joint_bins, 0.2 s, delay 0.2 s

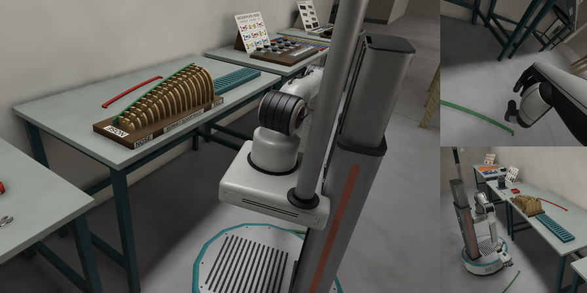R joints 103 81 96 -18 -42 14, 25 -543 369, 1 -4 -100, 24 -97 4, 13, tips 24 42 155, 25 92 157, 9 62 105, -14 57 94, -30 56 85. Torso joints 424. Base. Camera -42 859 1381, 27 -81 -51, -93 -35 6

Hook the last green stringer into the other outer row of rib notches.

128 129 127 128 128 128 25 128 128 128 128 128 128 128 128 128 128 128 128 128 128 128 112 128 128 128
